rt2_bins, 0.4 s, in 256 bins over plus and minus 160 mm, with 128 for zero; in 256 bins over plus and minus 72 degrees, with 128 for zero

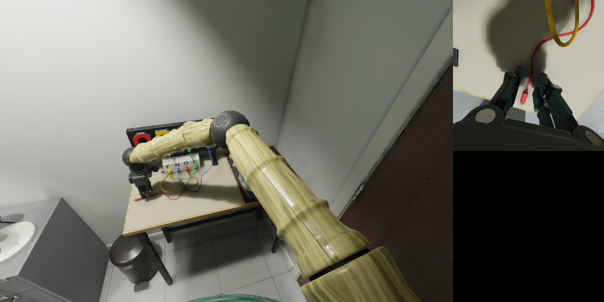R 764 307 38, -1 4 -100, -98 -19 0, 30. Camera 136 -13 757, 78 -11 -62, -14 -99 0

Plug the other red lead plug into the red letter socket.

0 125 135 121 128 128 129 188
